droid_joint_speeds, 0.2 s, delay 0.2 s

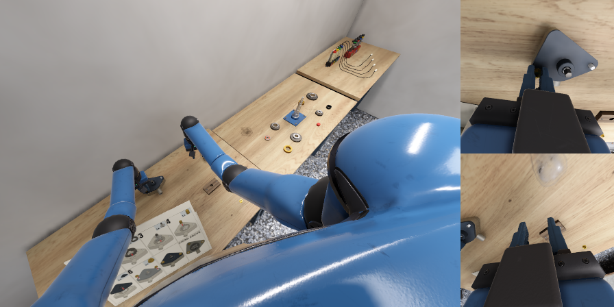R joints -9 35 60 0 -96 23, 634 -128 158, 0 0 -100, -25 -97 0, 37. L joints -3 37 40 0 -77 11, 627 186 59, 0 0 -100, 13 -99 0, 12. Torso joints 845. Base. Head -28 55. Camera 94 -35 910, 51 -27 -82, -47 -88 0

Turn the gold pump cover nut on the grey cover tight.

[0.00, 0.01, -0.01, 0.00, 0.00, 0.00, 0.60, 0.00, 0.01, -0.03, 0.00, 0.01, -2.09, 1.00, 0.000, 0.000, 0.000, 0.00, 0.00, 0.00]
